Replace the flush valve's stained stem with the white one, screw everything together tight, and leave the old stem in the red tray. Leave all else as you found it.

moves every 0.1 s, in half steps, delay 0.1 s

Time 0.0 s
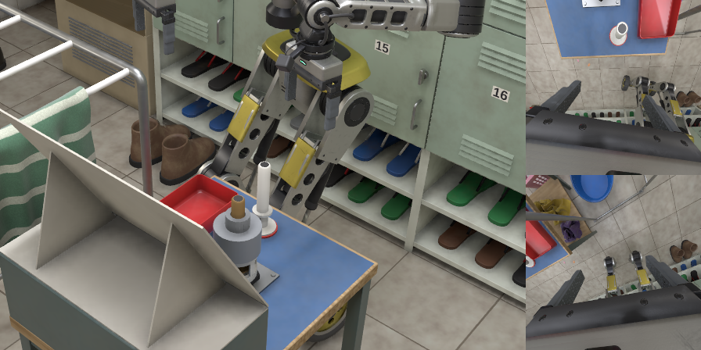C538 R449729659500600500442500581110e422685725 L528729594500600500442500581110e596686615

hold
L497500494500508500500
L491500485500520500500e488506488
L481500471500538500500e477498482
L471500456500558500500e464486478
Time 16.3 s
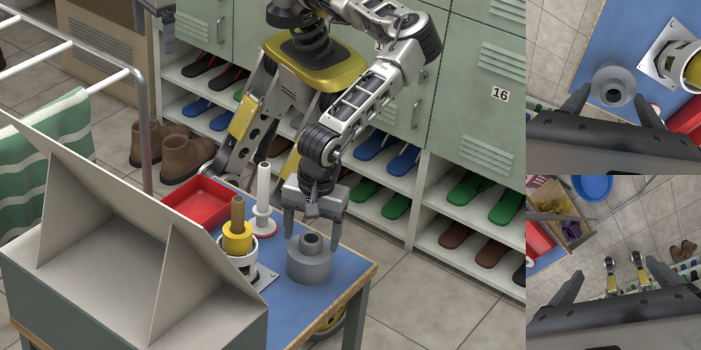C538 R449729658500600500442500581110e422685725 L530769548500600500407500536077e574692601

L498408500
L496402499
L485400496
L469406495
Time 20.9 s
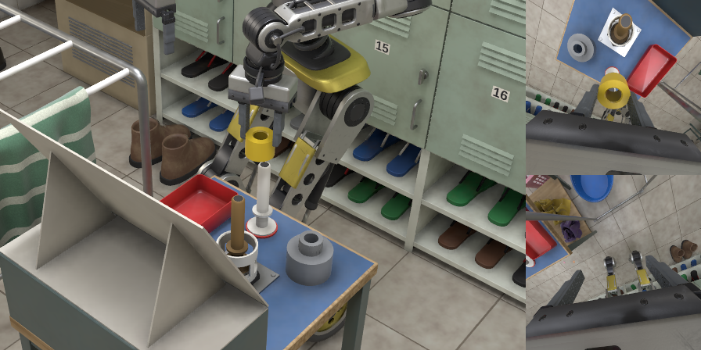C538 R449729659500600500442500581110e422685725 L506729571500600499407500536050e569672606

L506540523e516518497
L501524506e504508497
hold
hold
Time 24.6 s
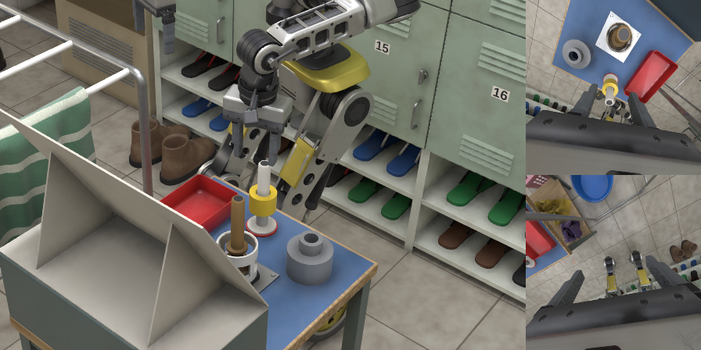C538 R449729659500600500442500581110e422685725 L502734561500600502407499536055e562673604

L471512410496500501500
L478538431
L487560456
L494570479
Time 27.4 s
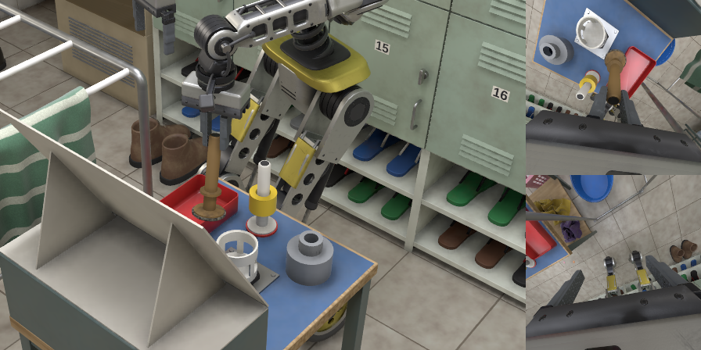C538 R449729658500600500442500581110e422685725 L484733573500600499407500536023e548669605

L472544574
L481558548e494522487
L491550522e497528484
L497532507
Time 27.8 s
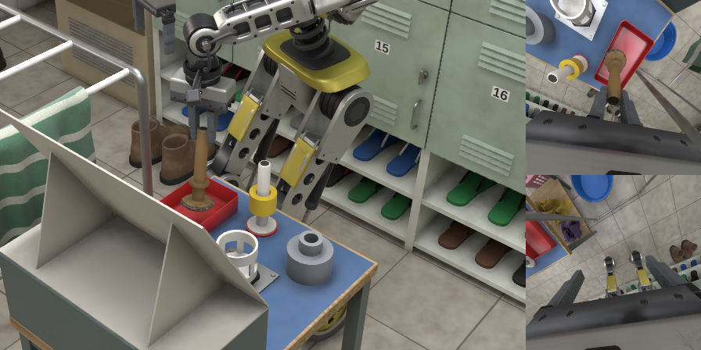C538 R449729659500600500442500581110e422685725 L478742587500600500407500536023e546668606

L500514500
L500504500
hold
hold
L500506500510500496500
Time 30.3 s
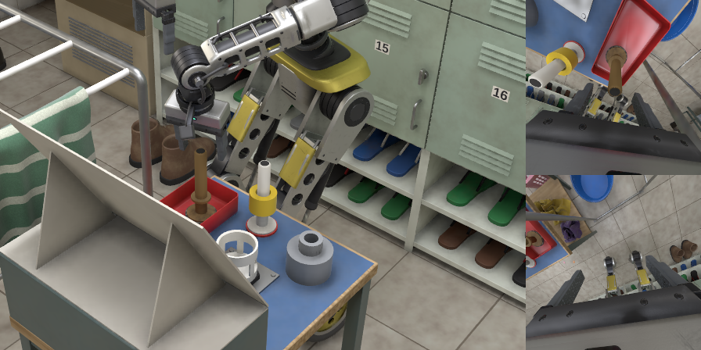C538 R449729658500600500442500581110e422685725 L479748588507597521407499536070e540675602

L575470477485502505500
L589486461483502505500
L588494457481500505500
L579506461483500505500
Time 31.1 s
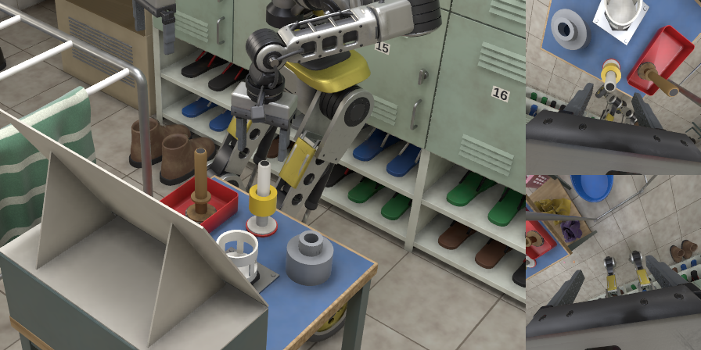C538 R449729658500600500442500581110e422685725 L507743578500600501407499537070e573680604

hold
L500500500
hold
L500502500
L500508500
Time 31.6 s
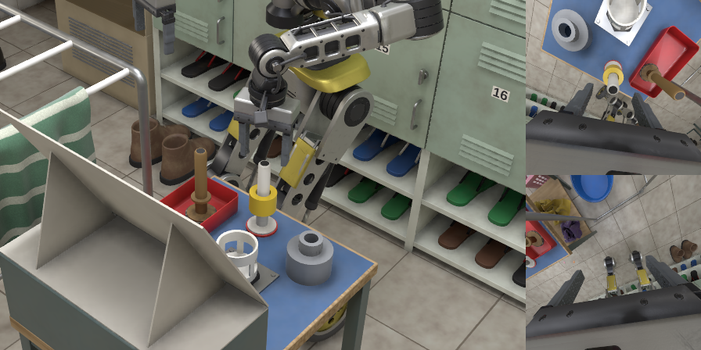C538 R449729659500600500442500581110e422685725 L508745578500600500407500537070e574681604

L500520500500502500480
L500538500
L500550502
L500548502
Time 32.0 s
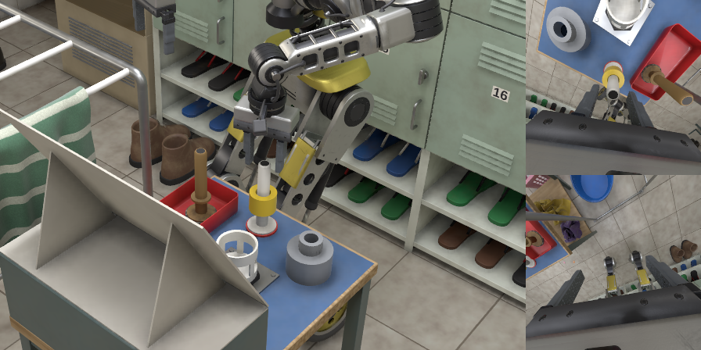C538 R449729659500600500442500581110e422685725 L508751578500600500407500537050e574682604

L500540500
L500530500
L500520500
L500510500
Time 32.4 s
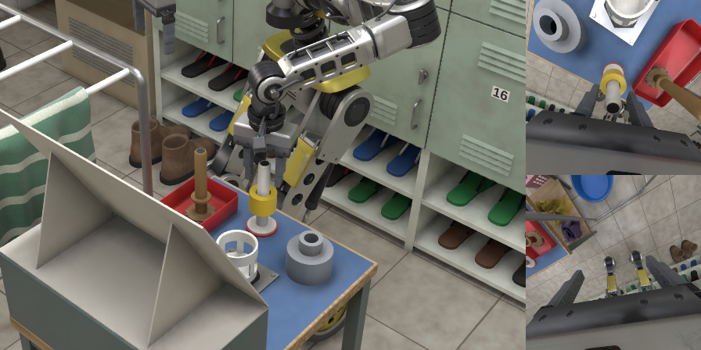C538 R449729658500600500442500581110e422685725 L508759578500600500407500537050e573684602

hold
hold
L500498500500500500460
L500498500500500500460
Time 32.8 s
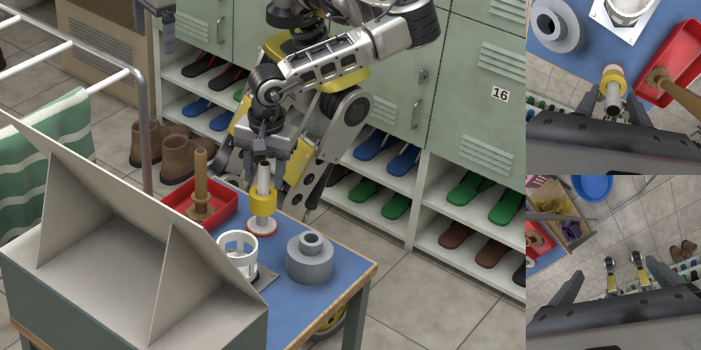C538 R449729659500600500442500581110e422685725 L508759578500600500407500537050e573684602

L500500500500500500460
L500500500500500500477
hold
L500490500
L500476500
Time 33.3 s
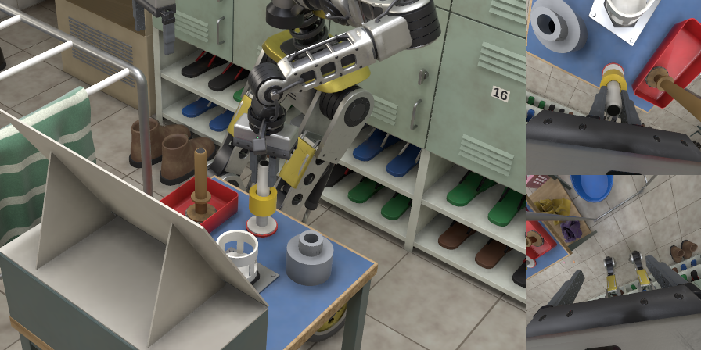C538 R449729659500600500442500581110e422685725 L508759578500600500407500537023e573684602

L498452500
L498430498
L497414496
L496408490
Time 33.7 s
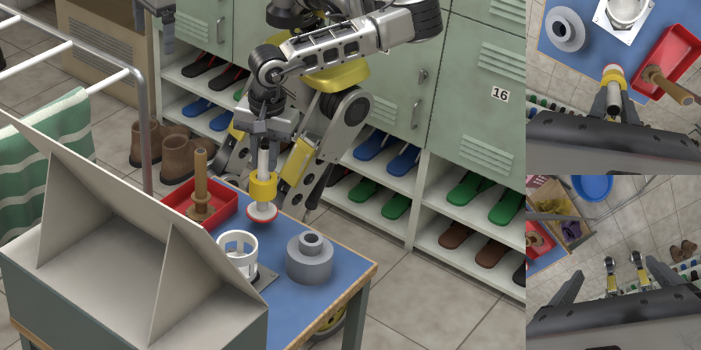C538 R449729659500600500442500581110e422685725 L507747578500600500407500537023e574682604

L491416469
L482434442
L473464421
L469488412
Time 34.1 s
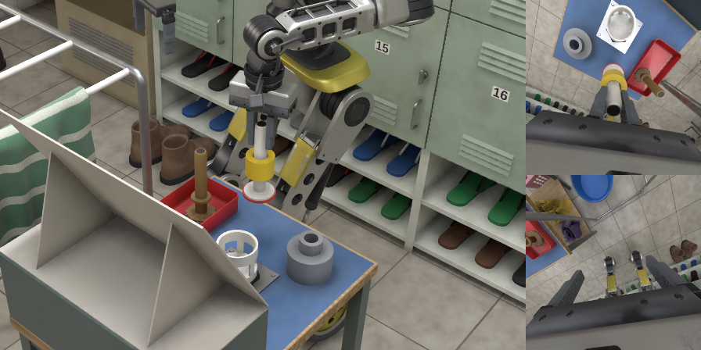C538 R449729659500600500442500581110e422685725 L505731569500600501407500537023e569675605

L468498406
L470502406
L472510415
L476518431
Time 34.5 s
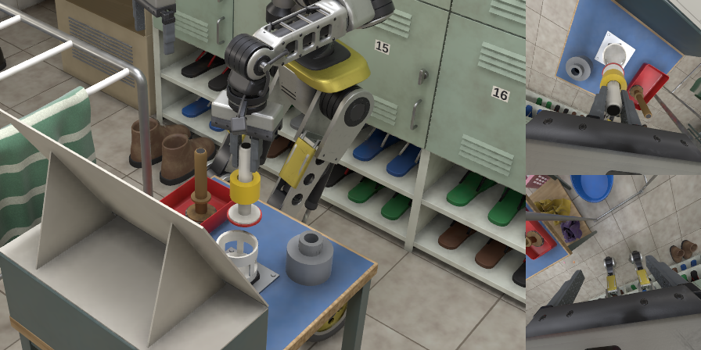C538 R449729659500600500442500581110e422685725 L499730552500600501407500537023e550674602

L487524458
L497524480
L501514494
hold
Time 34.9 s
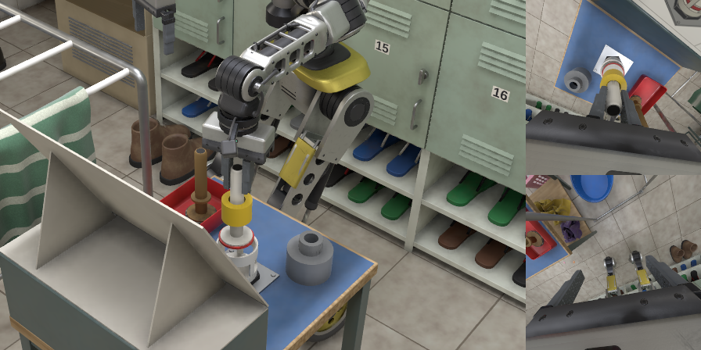C538 R449729658500600500442500581110e422685725 L495735542500600500407500537023e538681600

L500502500
hold
hold
L500508500
L502516502
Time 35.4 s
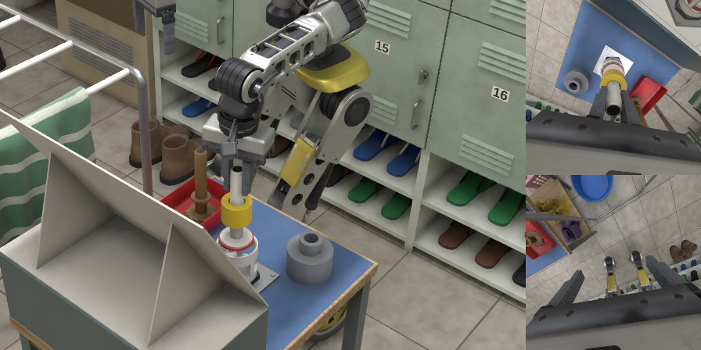C538 R449729658500600500442500581110e422685725 L495736542500600500407500537023e538681600

L502524500
L502528500
L500542500
L500550500
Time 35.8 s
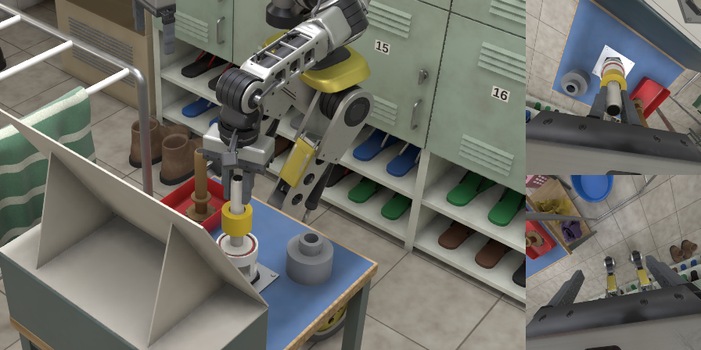C538 R449729659500600500442500581110e422685725 L496741542500600500407500537023e539682600

L500546500
L500532500
L500522500
L500516500
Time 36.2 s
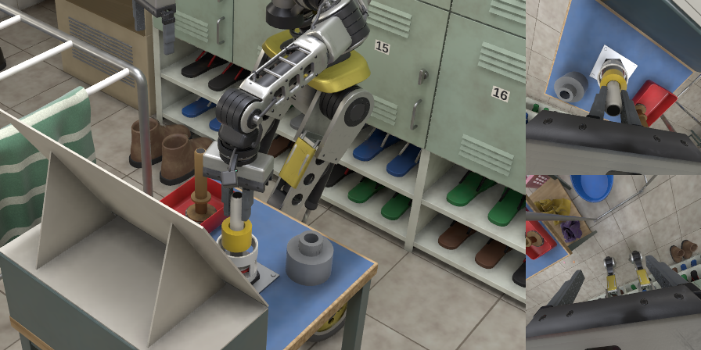C538 R449729658500600500442500581110e422685725 L496750542500600500407500537023e539686599

L500508500
hold
L500502500
hold
L500502500500500500531
hold
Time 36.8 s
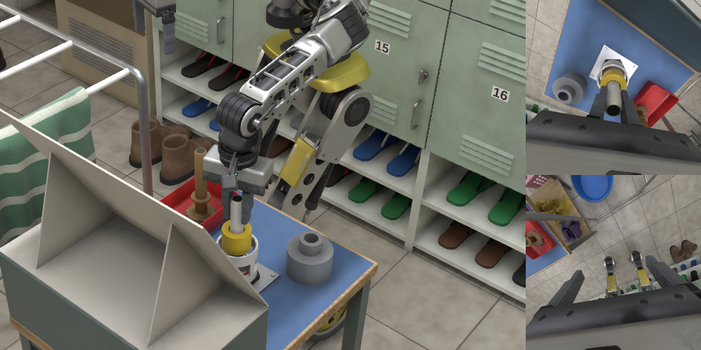C538 R449729659500600500442500581110e422685725 L496752542500600500407500537023e539687598

L500502500
hold
L500498500500498500526
L500488500
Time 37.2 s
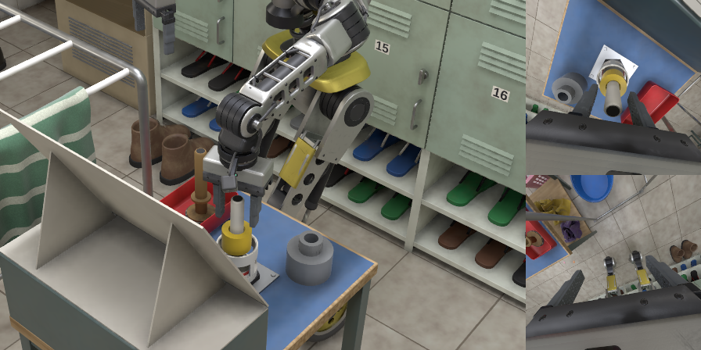C538 R449729659500600500442500581110e422685725 L495752542500600500407500537054e540687598

L500472500500500500500
L500444500
L506426501
L538432508
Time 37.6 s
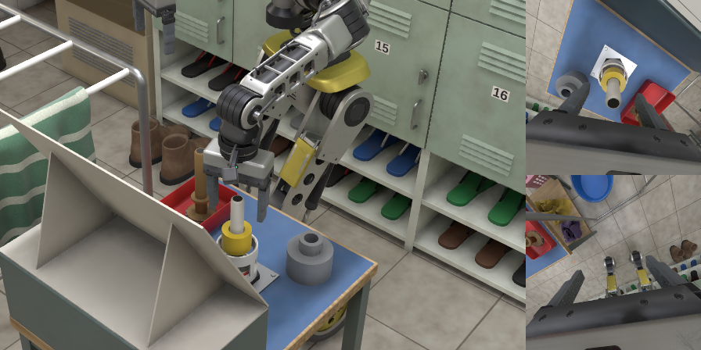C538 R449729658500600500442500581110e422685725 L496746542500600500407500537080e540684599

L571454515
L594478517
L600498518
L598522518
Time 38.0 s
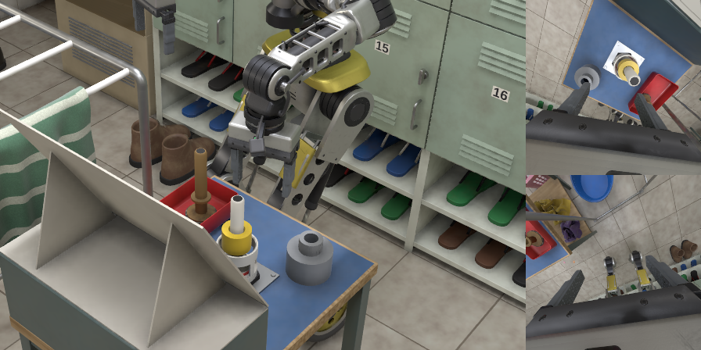C538 R449729659500600500442500581110e422685725 L509735544500600500407500537080e554678601

L590542518
L565570514
L540590510
L519594505
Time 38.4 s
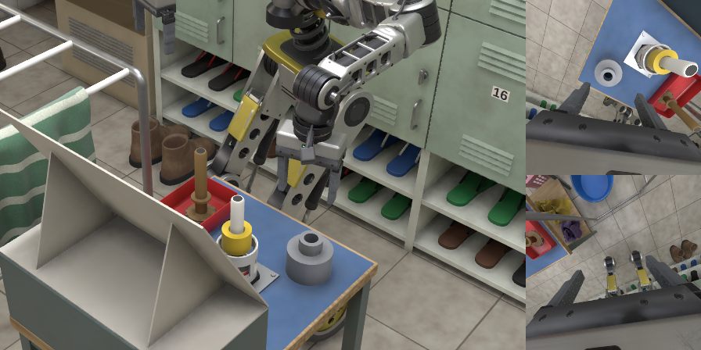C538 R449729659500600500442500581110e422685725 L527744548499600500407500537080e574685602

L506586501
L500562500
L500538500
L500516500
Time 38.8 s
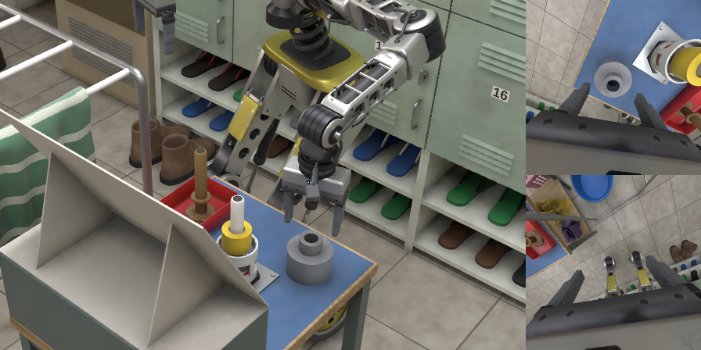C538 R449729658500600500442500581110e422685725 L529762548500600500407500537080e576691602

L500506500
hold
hold
L500510500
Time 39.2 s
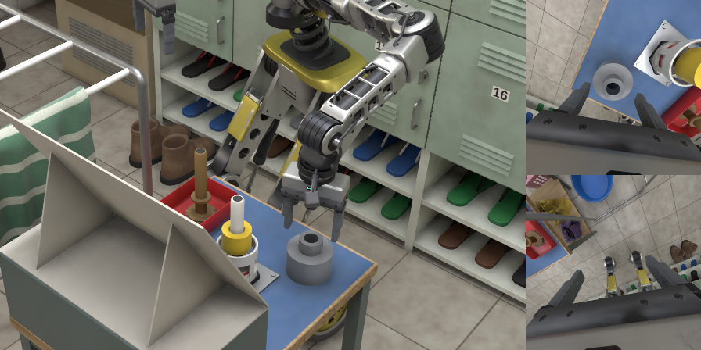C538 R449729659500600500442500581110e422685725 L530764548500600500407500537080e575692601

L500522500500500500484
L500532500
L500534500
L500530500
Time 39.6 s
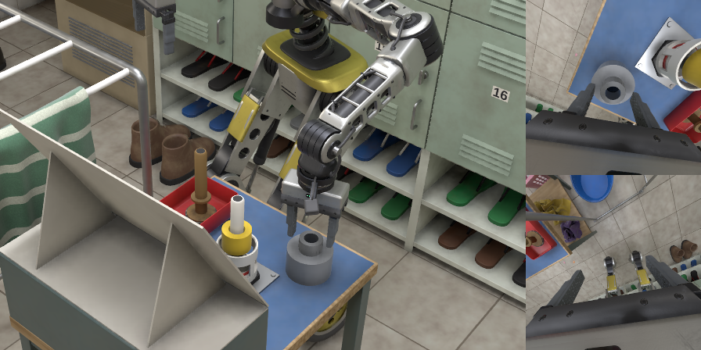C538 R449729659500600500442500581110e422685725 L530769549500600500407500537064e575692601

L500520500500500500460
L500510500500500500460
L500504500500500500490
L500504500500500500490
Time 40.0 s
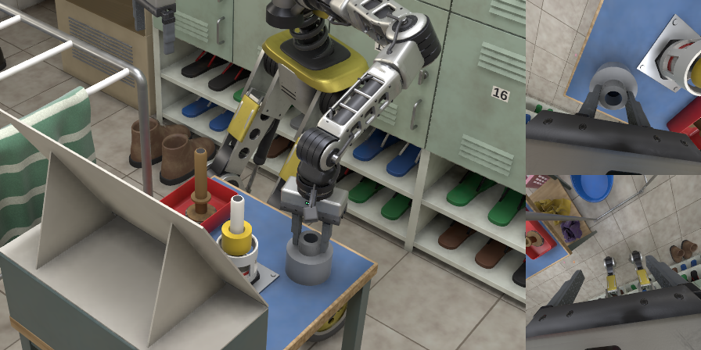C538 R449729659500600500442500581110e422685725 L530772549500600500407500537042e573693600

L500502500500498500490
L500490500500490500500
L500474500500478500500
L500444500500458500500
L500418500500440500500
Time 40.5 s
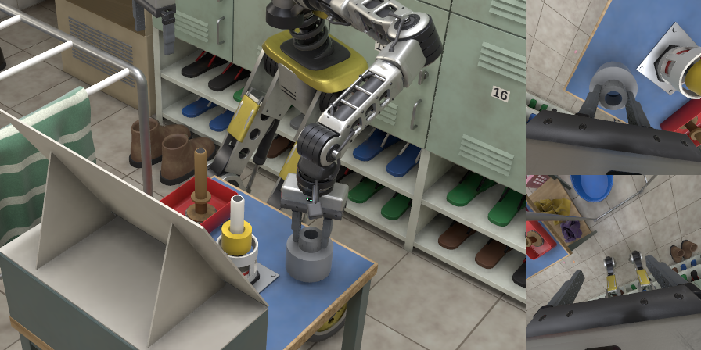C538 R449729658500600500442500581110e422685725 L530769548500600500403500526042e574693601

L500400500500430500500
L498394500500424500500
L498392500500420500500
L498392500500416500500
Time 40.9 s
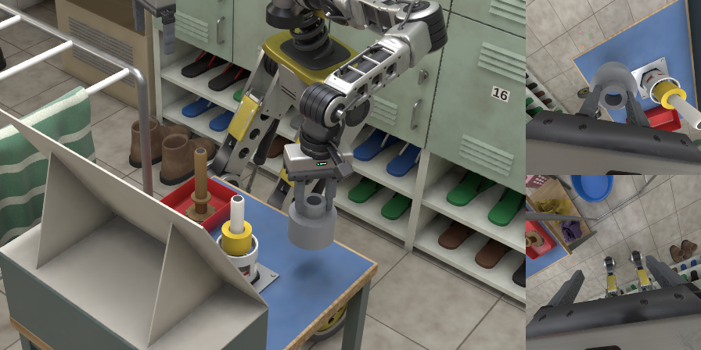C538 R449729658500600500442500581110e422685725 L529747548500600500404500473042e576687603

L485396496500410500500
L468404493502402500500
L441426489502398498500
L418450485500396498500
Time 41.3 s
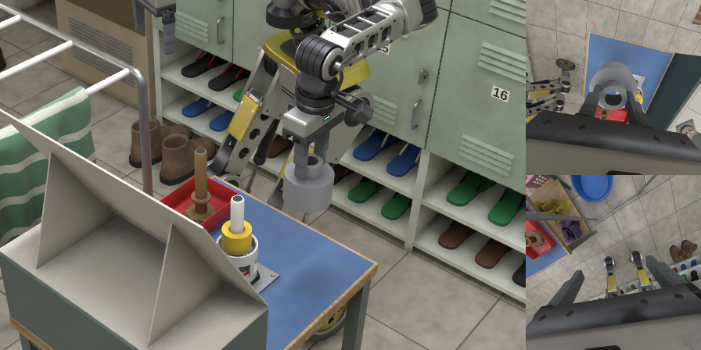C538 R449729659500600500442500581110e422685725 L525726547500600501444500417042e570676605

L402474482498402500500
L399492478498408500500
L406512481498414500500
L420524485498422500500
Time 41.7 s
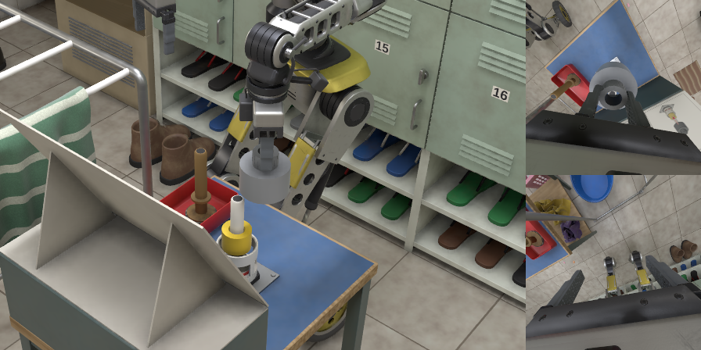C538 R449729659500600500442500581110e422685725 L507721544501600501504501400042e547672604

L454530489498444500500
L481528495498468502500
L498516498500486502500
L502504500500496500500
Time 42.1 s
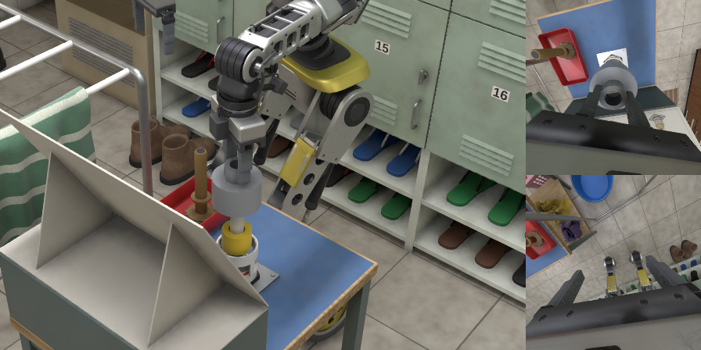C538 R449729658500600500442500581110e422685725 L495727542500600500545500411042e534677603

hold
hold
L500514500500492500500
L500528500500482500500
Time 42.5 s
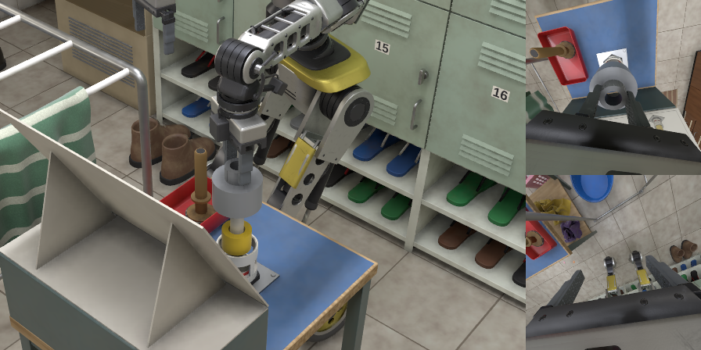C538 R449729659500600500442500581110e422685725 L495727542500600500547500412042e534677603

L502542500500476500500
L502546500500476500500
L500544500500484500500
L498540500
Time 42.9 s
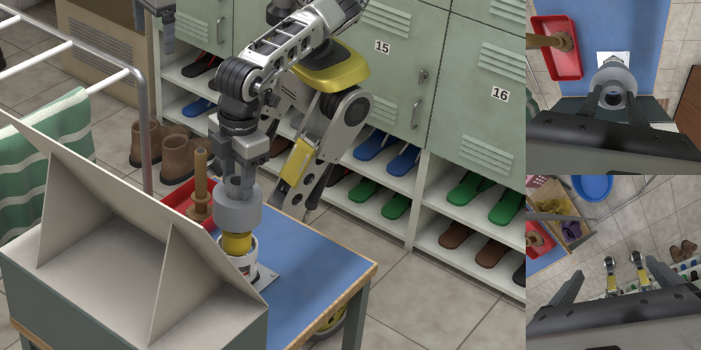C538 R449729658500600500442500581110e422685725 L495736542501600500561500421042e536678602

L500548500
L500556500
L500550500
L500538500
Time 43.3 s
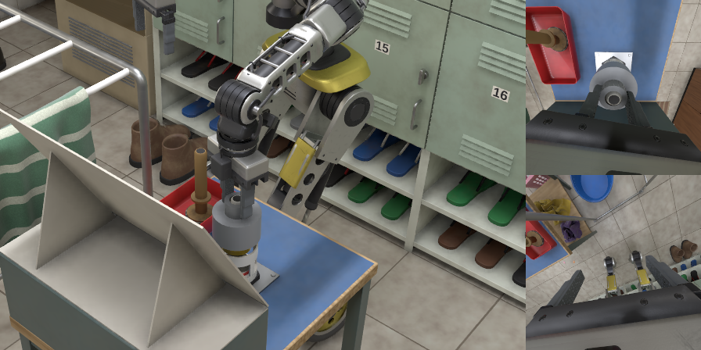C538 R449729658500600500442500581110e422685725 L495747542501600500562500421042e536682600

L500528500
L500522500500504500500
L500510500500530500500
L498506500500562500500
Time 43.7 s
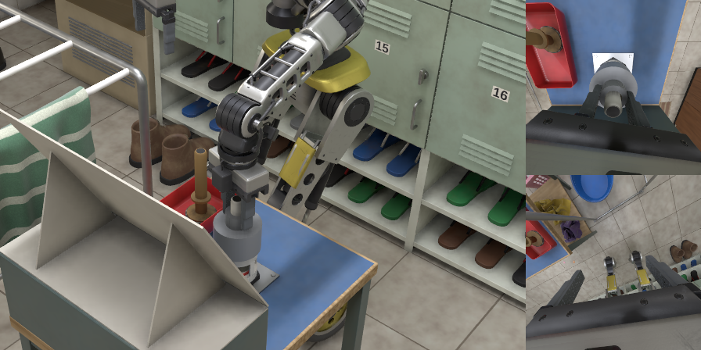C538 R449729659500600500442500581110e422685725 L496752542501600500561500421042e537684599

L498508500500586500500
L498508500500600500500
L498508500502608500500
L498508500502610500500
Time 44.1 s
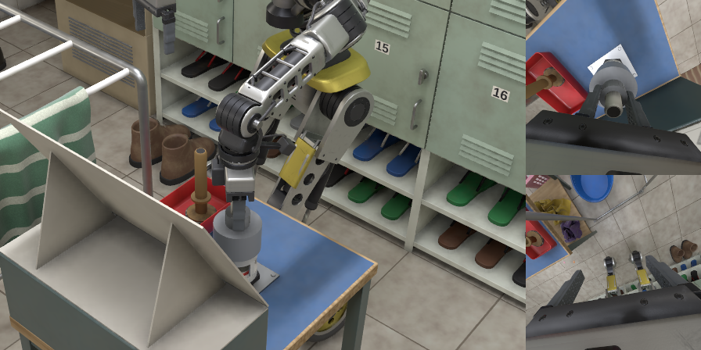C538 R449729659500600500442500581110e422685725 L496752542500600500499500400042e538685599

L498508500500608500500
L498508500500608500500
L498508500502608500500
L498508498502608500500
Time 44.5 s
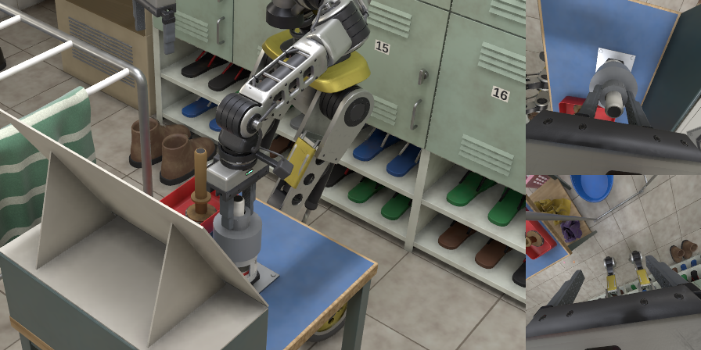C538 R449729659500600500442500581110e422685725 L496752542500600500428500431042e539687598

L498508498502610500500
L498508498502610500500
L496508499500608500500
L496508499500608500500
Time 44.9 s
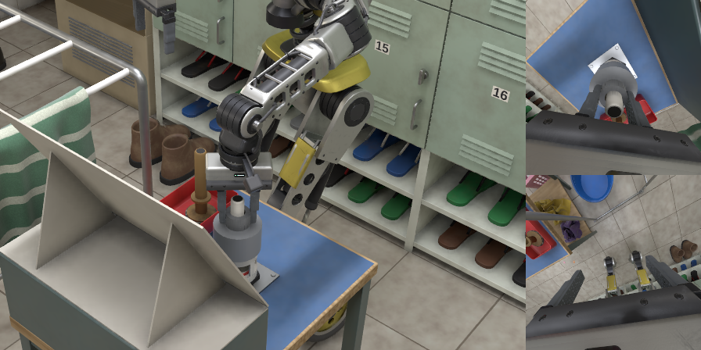C538 R449729659500600500442500581110e422685725 L496753542500600500400500503042e540688598

L496508499500610500500e494500499
L496508499500610500500e492498499
L496508499500608500500e496502499
L496508499500608500500e495504497
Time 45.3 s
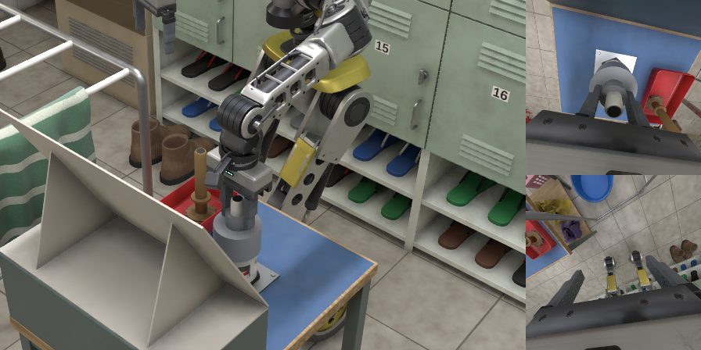C538 R449729659500600500442500581110e422685725 L496753542500600500432500574042e541688598

L496508499500608500500e496502499
L496508499500610500500e496500501
L494508501500610498500
L494508501500608498500
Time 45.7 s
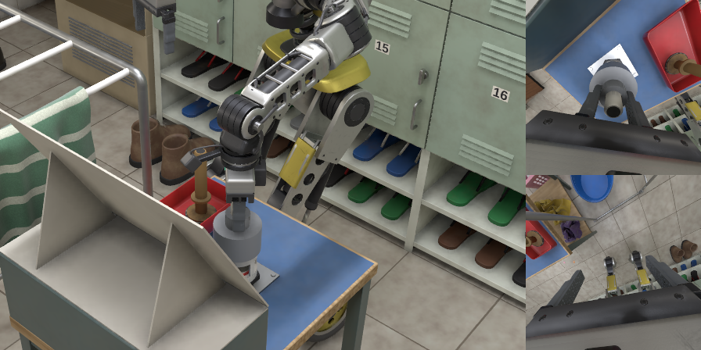C538 R449729659500600500442500581110e422685725 L496753542500600500505500600042e540688598

L494508501500608500500e498500500
L496508501500610500500e498500498
L496508501500610500500e498500498
L496508501502610500500e498502502
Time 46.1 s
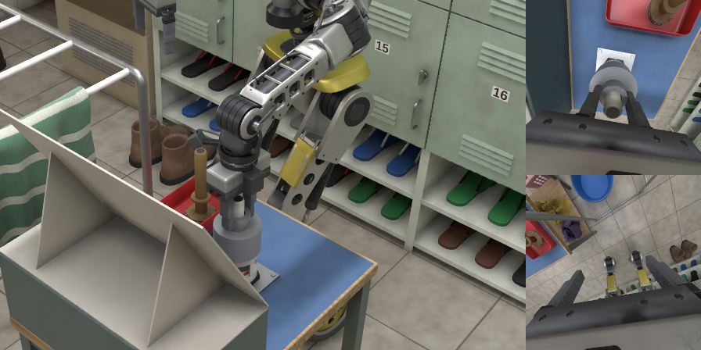C538 R449729659500600500442500581110e422685725 L496753542501600500575500566042e540688598

L496508501502608500500e498502502
L496508501502606500500e498504500
L496508501502596500500e498504500
L496508501502580500500e498502502
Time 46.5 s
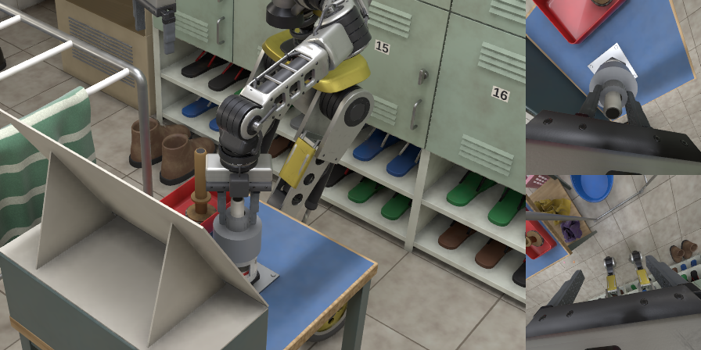C538 R449729659500600500442500581110e422685725 L496753542500600499600500504042e540688598

L496508501502548500500
hold
hold
hold
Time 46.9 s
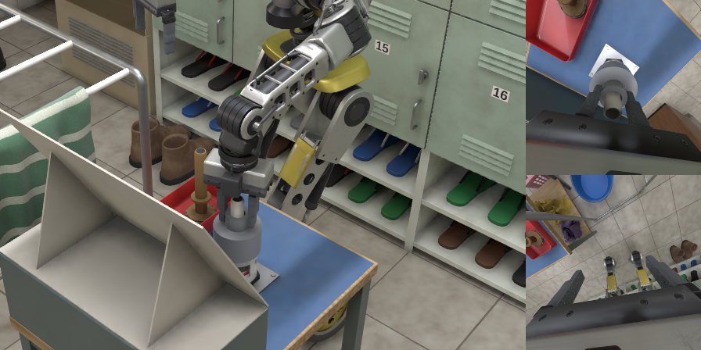C538 R449729659500600500442500581110e422685725 L496753542500600499595500467042e540688598

L496508501502502500516
hold
hold
hold
L500498502500482500500
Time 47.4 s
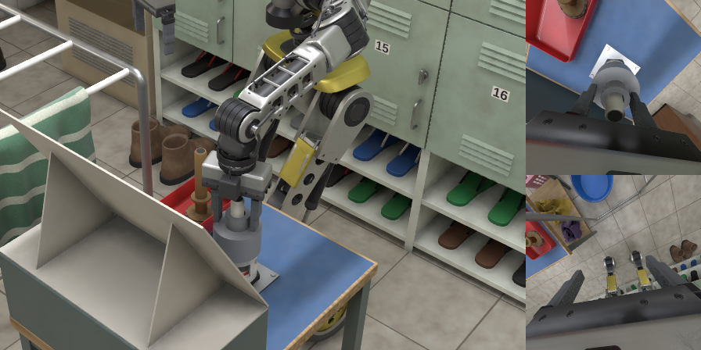C538 R449729658500600500442500581110e422685725 L495754542500600500594500467058e540689598

L500500500500452500500
L500500500500422500500
L500498500500402500500
L500498500500392498500
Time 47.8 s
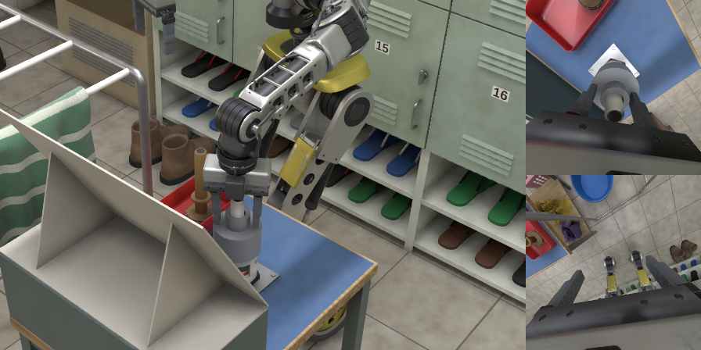C538 R449729658500600500442500581110e422685725 L495754542500600500600500499058e540688598

L500500500500390498500
L500500500498388500500
L502500500498388500500
L500500500500388500500
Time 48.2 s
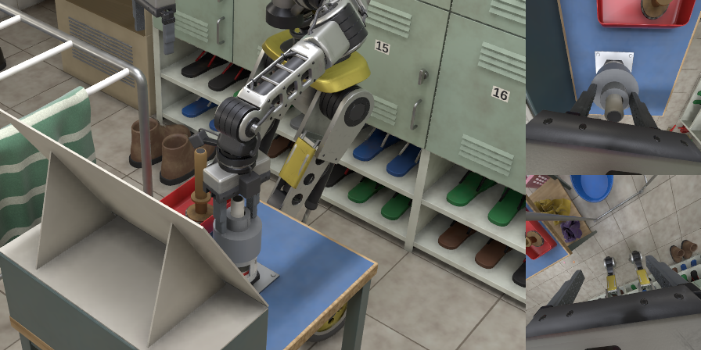C538 R449729658500600500442500581110e422685725 L495754542500600500570500572058e539687598

L500500500500390500500e488490504
L500500500500390500500
L500498502500388500500
L500500500500388500500
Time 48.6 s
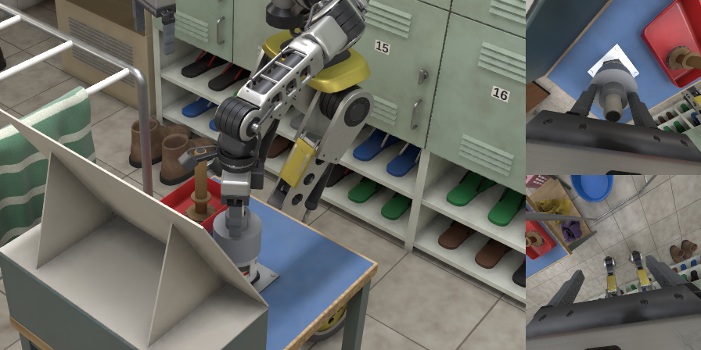C538 R449729659500600500442500581110e422685725 L495754542501600500495500600058e537685599

L500500500500390500500
L500500500500390500500
L500500500500388500500
L500500500500388500500e502500502
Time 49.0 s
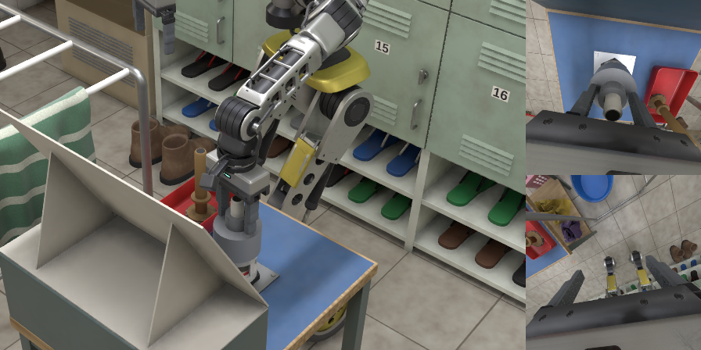C538 R449729659500600500442500581110e422685725 L495754542500600500423500564058e536684600

L500500500498388500500
L500500500500388500500
L500498500500390500500e502502500
L500500500500396500500
